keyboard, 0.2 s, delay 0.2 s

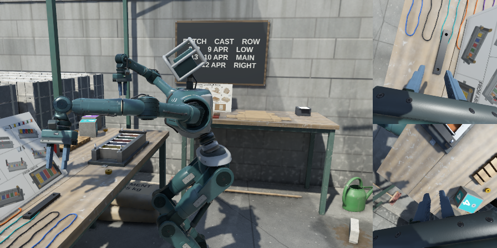R -391 195 1776, 0 100 0, -68 0 -73, 20. L -438 352 928, -4 94 -33, -99 1 12, 44. Base. Camera 475, 0 21 98, 100 -2 0

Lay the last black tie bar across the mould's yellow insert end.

B 8 25 -0.4
